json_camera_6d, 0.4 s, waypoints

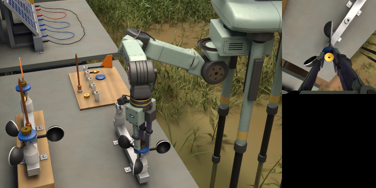R 0 151 1135, 0 86 51, 62 -40 67, 24. Base. Camera 859, -1 -86 -51
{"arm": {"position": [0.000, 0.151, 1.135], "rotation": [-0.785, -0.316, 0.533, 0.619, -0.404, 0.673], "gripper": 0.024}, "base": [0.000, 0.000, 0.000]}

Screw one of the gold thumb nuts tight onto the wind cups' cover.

{"arm": {"position": [0.001, 0.152, 1.134], "rotation": [-0.495, -0.444, 0.747, 0.869, -0.258, 0.422], "gripper": 0.015}, "base": [0.000, 0.000, 0.000]}
